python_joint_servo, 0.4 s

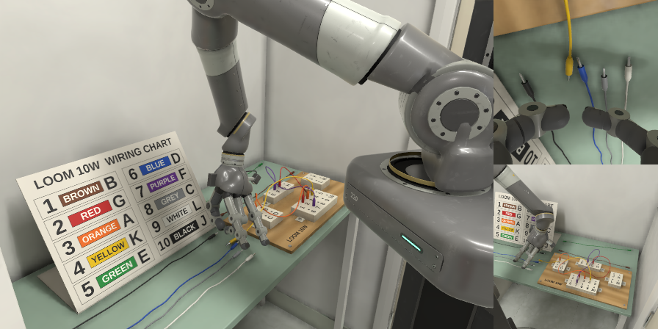R joints 34 59 -39 112 -92 -62 -37, 297 -381 54, 19 23 -96, -37 92 14, 13, tips 0 -19 158, 30 125 157, 0 17 160, -30 123 158. Torso joints 850. Base. Camera 464 377 562, -27 -88 -38, -96 29 1
arm.servo_j([0.593, 1.031, -0.685, 1.962, -1.605, -1.079, -0.645])
arm.gripper.move(0.013)
arm.move_thumb(0.000, -0.019, 0.158)
arm.move_index(0.030, 0.125, 0.157)
arm.move_middle(0.000, 0.017, 0.160)
arm.move_ring(-0.030, 0.123, 0.158)
torso.move(0.850)
base.move(0.000, 0.000, 0.000)

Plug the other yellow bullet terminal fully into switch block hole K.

arm.servo_j([0.570, 1.045, -0.702, 1.960, -1.600, -1.078, -0.630])
arm.gripper.move(0.012)
arm.move_ring(-0.030, 0.125, 0.157)
